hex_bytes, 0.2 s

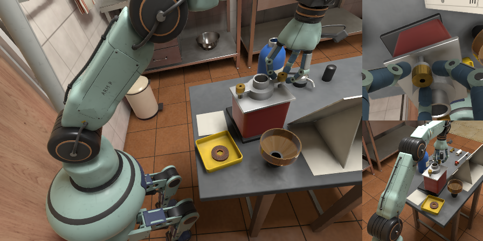R 221 379 466, -19 98 -3, -62 -14 -77, 32, tips 0 -24 146, 21 10 146, -19 15 147. Base. Camera 583, -15 73 66, 98 20 0

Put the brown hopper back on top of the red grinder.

7FC8057E1800800800AE68007948078618488077A282A801800800800
